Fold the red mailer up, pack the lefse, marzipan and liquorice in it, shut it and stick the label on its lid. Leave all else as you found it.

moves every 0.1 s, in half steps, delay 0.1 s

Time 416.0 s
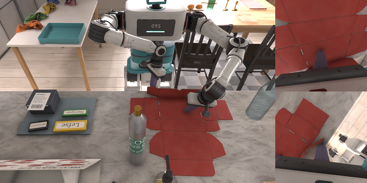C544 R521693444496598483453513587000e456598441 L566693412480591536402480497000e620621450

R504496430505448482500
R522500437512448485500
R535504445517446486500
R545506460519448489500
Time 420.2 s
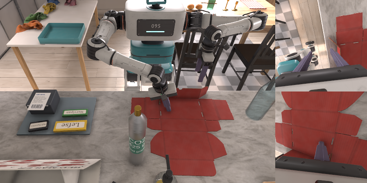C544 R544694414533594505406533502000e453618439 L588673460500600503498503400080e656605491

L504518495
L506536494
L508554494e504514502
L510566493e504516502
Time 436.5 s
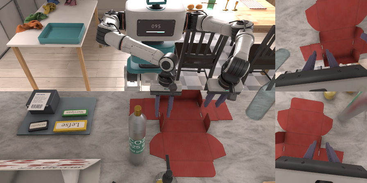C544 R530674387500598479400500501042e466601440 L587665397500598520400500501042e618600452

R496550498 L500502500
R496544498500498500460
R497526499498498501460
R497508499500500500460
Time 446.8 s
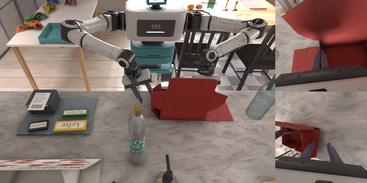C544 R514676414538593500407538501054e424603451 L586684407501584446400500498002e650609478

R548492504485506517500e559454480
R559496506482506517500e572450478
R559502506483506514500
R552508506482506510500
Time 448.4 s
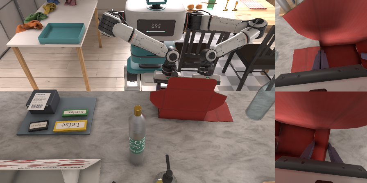C544 R534686416492596475400492502054e470591443 L585684407500584446400500500002e649609478

R476518500499500510500
R486510500
hold
R499502498500500500460
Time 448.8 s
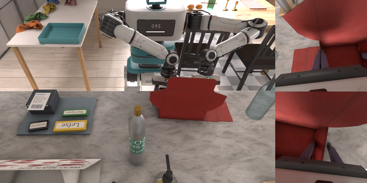C544 R530689416486596475401486502054e472592443 L585684407500584446400500500002e649609478

R499502498500500500460
R499502498500500500460
hold
hold
R498500501501500502466
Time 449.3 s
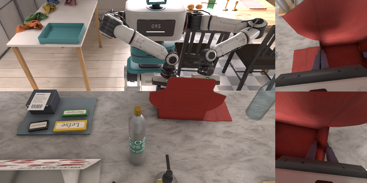C544 R530689416487596474401487503029e472592443 L585684407500584446400500500002e649609478

hold
hold
hold
R501512502501498512497 L497504499503504498508
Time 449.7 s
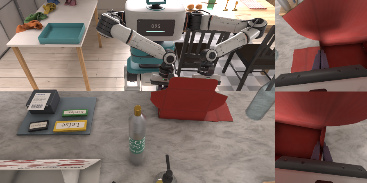C544 R530688416491596474400491503011e469592443 L586684407500584446400499498002e650609478

R501514502 L497502499503504498516
R500514500
hold
R498510501500498514508
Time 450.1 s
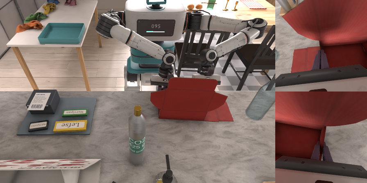C544 R530689416491596474400492503012e468592443 L585684407500584446400500499012e650609478

R498508504501498512508 L502496499
R499508503500498507508 L502482506
Re518498502 L502466518
R499508503501498504508 L501448526
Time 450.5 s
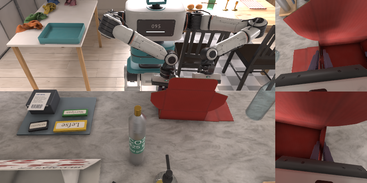C544 R530689416488596474401489502014e471593443 L585681408500585447400500500018e650608478

L496440527501500502497
R499508503501500504500 L470458513504500502496e488472489
L443480498509502506500e464468457
L430494489518504512497
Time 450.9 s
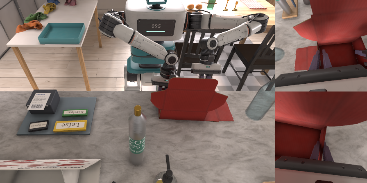C544 R530689416488596474401488503014e471592443 L581671413498586448400498500014e650604481

L427494489525506519500
L428494490529508521497
L428492490529508521500
L428492490529508521497
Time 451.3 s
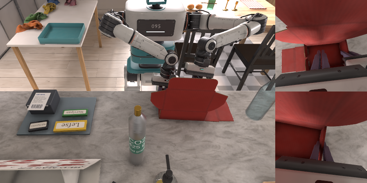C544 R530689416488596474401488503014e471592443 L565670410484593466401485503006e642600471

L427494491529506521500
L426498494529506521500
L427502496526508521500e460516462
L428506498518506517500e457510464
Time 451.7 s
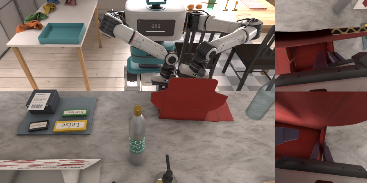C544 R530689416488596474401488503014e471592443 L549668409468594488405468503000e633602461

L430510499511502509500
L436524502
L448536501
L471538500
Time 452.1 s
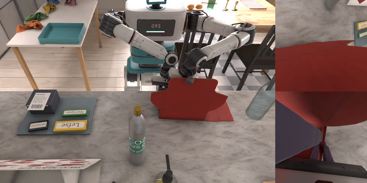C544 R530689416488596474401488503014e471592443 L534672409463593496407463502000e623604453

L493532500
R499512503 L503528498
R499514503 L504538499
R499516503 L506544498
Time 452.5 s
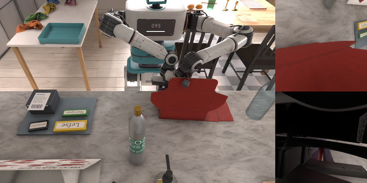C544 R530689416488596474401488503015e471592443 L531676409461592495408461502000e621607451

R499518503503498505508 L507546500
R499520503 L507548500
R499522503 L509550499
hold
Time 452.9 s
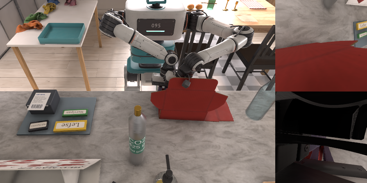C544 R530689416488596473401488503015e472592443 L531676409460591495409460503000e622608452

hold
hold
hold
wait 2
R502510499502502489490 L509524499
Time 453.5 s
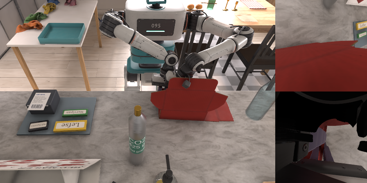C544 R530690416488596473401488502015e472593443 L531676409459591495409459503000e622608452

R503502498502504474500 L512498499
R503498498502502482493 L529474500
R497496499499500496495 L552454501e530472523
R487496499 L580466501498500494500
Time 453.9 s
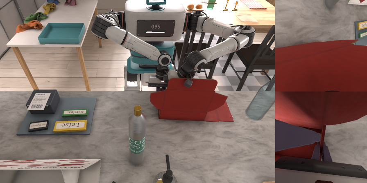C544 R530690416500597475400501504009e464593442 L536672409462592496408462502000e623607453

R468500492501498502500 L596488503499500488500
R448502487501496502500 L602498501502498482500
R433500487500496500500 L602498501504498473500
R426498487499496498500e434490513 L603498503503498469500e512476518
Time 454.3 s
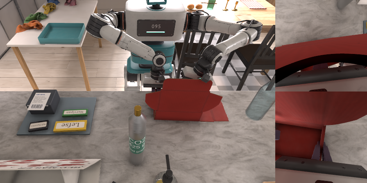C544 R522690414499597474400499502009e458592443 L557669409472596496404472501000e633603460

R425500485500496500500 L603500503503498469500e511476517
R427500484500496500500 L602510501503496469500e513488515
R431502486500496500500 L598526502503496469500e508496509
R446502488 L583550505504498471500e503506501
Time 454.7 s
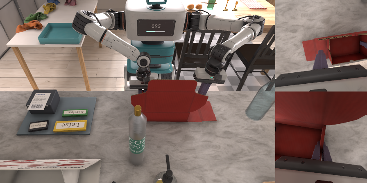C544 R506690411500597474400500498009e443591446 L579671410494600498400494498000e636600464

R466502492 L568568505504498473500e498514494
R485508496 L558574504502498482500
R494512499 L548568504
R498510501500500500500 L537554504
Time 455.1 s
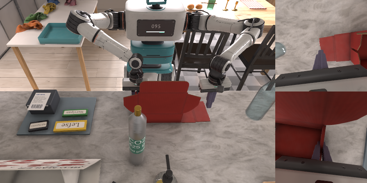C544 R499691409501597474400500497009e436591448 L594685411510599500401510497000e637602464

L526538502
L513522501
hold
hold
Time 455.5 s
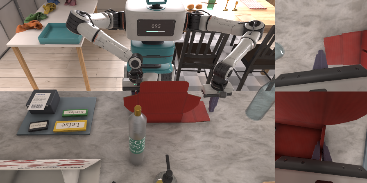C544 R499691409501597474400500497009e435591449 L599692412510599500401510497000e640607466

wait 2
L499500498
L499498498
hold
L499500498
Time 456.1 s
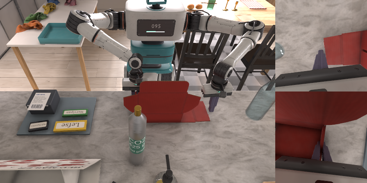C544 R499691409501596474400500497009e435591449 L599691411510599500401510497000e640607466

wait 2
L499514498
L498526497
L496524498
R500510500 L492514498
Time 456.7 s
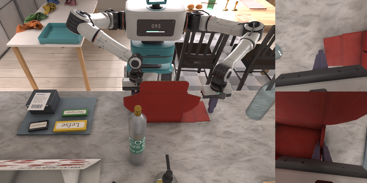C544 R499691409501596474400500497009e435591449 L598694411510599500401510497000e639608465

L483510500
L476508500
L476502500
L483492500
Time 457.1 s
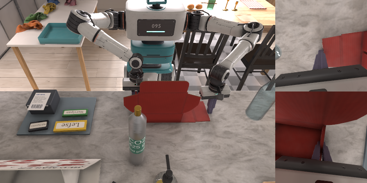C544 R499691409500596474400500497009e436591448 L597695411512599500401512497000e638608464

L484480498
R501510502502500499500 L484470498
R504510502 L477466498
L473464499e491478497
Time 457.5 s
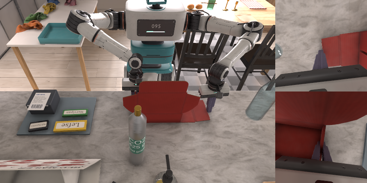C544 R499691409500596473400499497009e435591449 L595691411512599500401512497000e637607464

L469466497
L467472498499502510500
L477490498500502539500
L488504501500500568500
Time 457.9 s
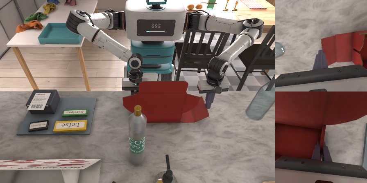C544 R498691409500596473400499497009e435591449 L592684411511599500401511497000e636603463

L481516501499500573500
L464522500499500563500
L454528497499500552500
L462528497498500540500
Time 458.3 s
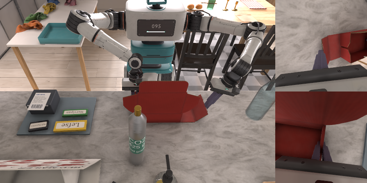C544 R499691409500596473400499497009e435591449 L588686411464593499407464497000e649613476

L472520497498500523500
L479508497
Re502508496 L480486499501500497500e494484492
L476466500499500491500
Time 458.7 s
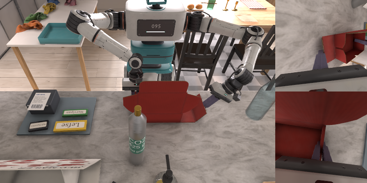C544 R499691409500596473400499497009e435591449 L582690411447585499415447498000e650619478

L466456499499500488500
L461456500502500484500
L460460498502500482500
L460466498500500483540
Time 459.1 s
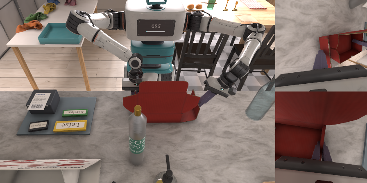C544 R499691409500596473400499497009e435592449 L576681410455589499411455497000e647613474

L473480499499500488540
L490494499499500496540
L500502500500500500540
L500504500500500500540
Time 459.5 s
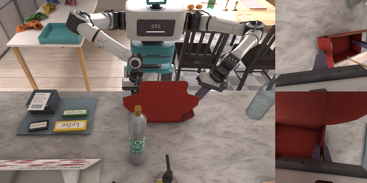C544 R499691409500596473400499497009e435592449 L571676410463593498407463497000e643608469

L499504498502500499537
hold
hold
hold
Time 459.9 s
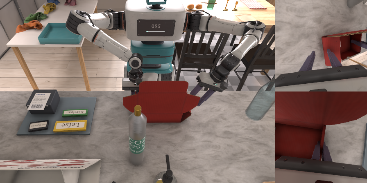C544 R499691409500596473400499497009e435592449 L570676410462593499407462497054e643608469

hold
L479496502492498491500
L456492503486496483500
L441496506484494484500
L441504506484494487500e470470477
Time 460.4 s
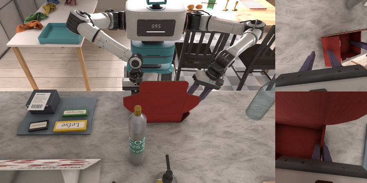C544 R499691409500596473400499497009e435592449 L566675410467594493406467498054e641606468

L450508507483496490500
L457510507483496492500
L463512506485496496500
L475512505488496496500
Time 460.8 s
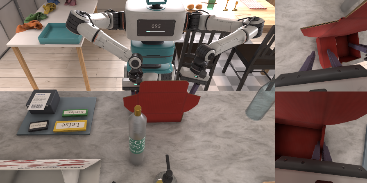C544 R499691409501596473400499496009e435592449 L554675412475595480404474497054e635601463

L485516503493498486500
L490520499498500475500
L493524497500500471500
L499526498500500471500
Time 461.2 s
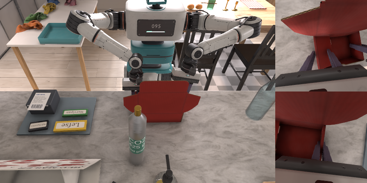C544 R499691409501596473400500497009e435592449 L550678413485595474401483497054e628598458

L503528498501500473500
L506526498500500476500
L513526498501500480500
L521524498502500484500e477496491
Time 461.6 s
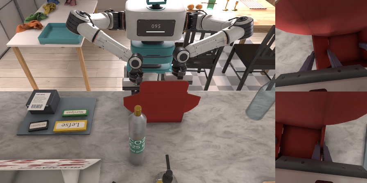C544 R499691409501596473400500497009e435592449 L550684413504596474400504497054e616596452

L523522499501500487500
L522518500499500491500
L514512500499500496500
hold
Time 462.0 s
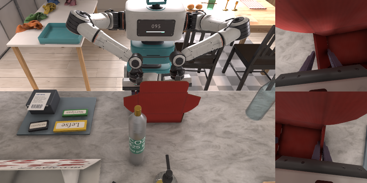C544 R499691409501596473400500497009e435592449 L555688413513596474401513497054e613596450

L502502499
L502502499502500499460
L502502499502500499460
L500502500499500498460
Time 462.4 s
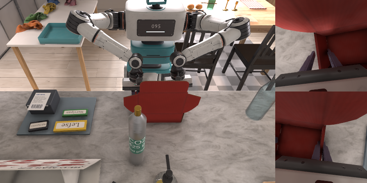C544 R499691409501596472400500497009e435592449 L555689413514596475401513497054e613596450

hold
L501500497500500500460
L506502498502500499490
L497506499502502496493
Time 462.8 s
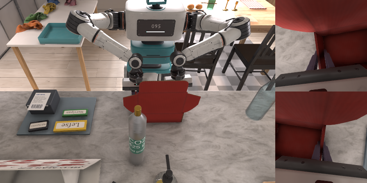C544 R499691409501596473400500497009e435592449 L556688413513596474401512497014e614596451

L497506499500500493494
L498506501502500492494
L502502499501500494479
L501500497501500497500
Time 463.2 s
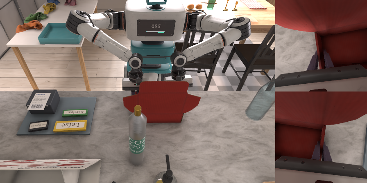C544 R499691409501596473400500497009e435592449 L555689413513596474401513497021e613597450

hold
hold
hold
R499502498500500500500 L499502498500500500500
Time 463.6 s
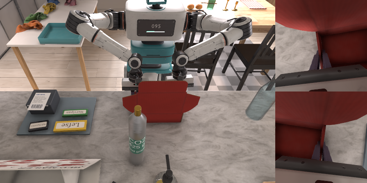C544 R499691409501596472400500497009e435592449 L555688413510596474400509498012e616597451

hold
hold
hold
L504506499
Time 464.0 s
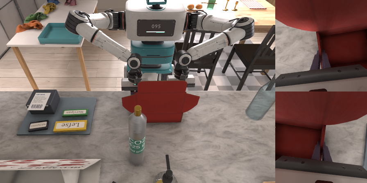C544 R499691409502596473400501498009e434592449 L555687412505596474400504498008e619597453

R502502499501500502508 L504510499502500484508
L506518498502498477500
R503502501501500502515 L508524497501498473500
R503502501 L507520500500500476508
L504514499500500486508
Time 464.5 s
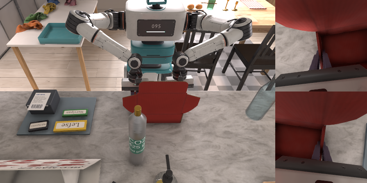C544 R499691409501596473400500498013e434592449 L555689412511596474401511498013e614597451

L506514501501498490508
R500492500 L506514501500498493508
R500470507
R499448513501500502500 L503514501501500494508
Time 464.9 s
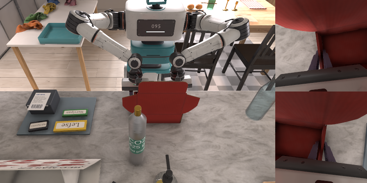C544 R499690409501596473400500498024e434592449 L555689412515596474401515498016e612597450

R500434517
R500432517504500502500
R500440514
R512456507502500499497
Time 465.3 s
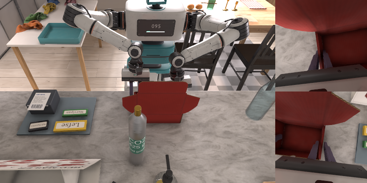C544 R499677413500597474400500498024e432585453 L555689412515595474401515498016e611597450

R539476493502500496496e527486494
R564490481504500492500
R574496477509498484500 L503514501501500497508
R573498475512498478497
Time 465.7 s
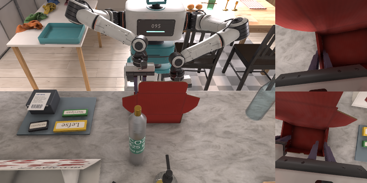C544 R506670412503597476400502498021e437583452 L555689412515595474401515498016e611597450

R573496475512498475500
R574496477512496475497
R574496477512496475500
R573498480510498476497e524530482
